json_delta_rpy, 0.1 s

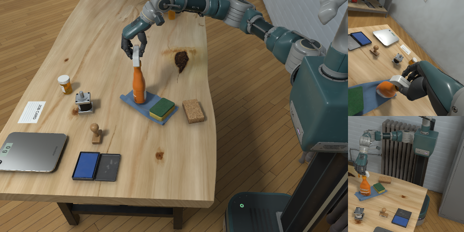R 625 -305 229, 0 0 -100, 98 20 0, 17, tips 18 29 125, 27 63 125, 4 61 126, -12 59 122, -28 59 109. Camera 444 617 841, 3 -70 -71, -100 -4 0

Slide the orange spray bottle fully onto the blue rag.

{"arm": {"position": {"x": 3.1, "y": -4.0, "z": 0.3}, "rotation": {"roll": 0.0, "pitch": 0.0, "yaw": -1.0}, "grip": 0.03}}
